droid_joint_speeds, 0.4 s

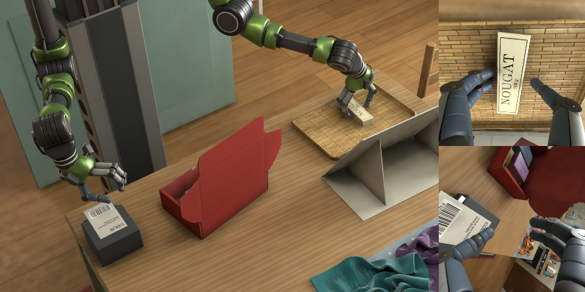R joints 23 -6 113 7 -101 -70, 473 -271 168, 53 53 -66, 40 53 75, 54, tips 0 -36 134, 12 35 135, -12 35 135. L joints 33 17 65 -34 -59 -120, 486 552 26, 0 0 -100, 16 99 0, 62, tips 0 41 146, 12 -39 146, -12 -39 146. Torso joints 753. Base. Camera 1532 -592 1293, -63 38 -68, 57 82 -7

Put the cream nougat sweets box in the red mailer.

[0.00, 0.00, 0.00, 0.00, 0.00, 0.00, 0.57, 0.000, 0.000, 0.000, 0.000, 0.000, 0.000, 0.000, 0.000, 0.000, 0.00, 0.00, 0.00, 0.00, 0.00, 0.00, 0.58, 0.000, -0.013, 0.000, 0.000, 0.013, 0.000, 0.000, 0.013, 0.000, 0.000, 0.000, 0.000, 0.000]
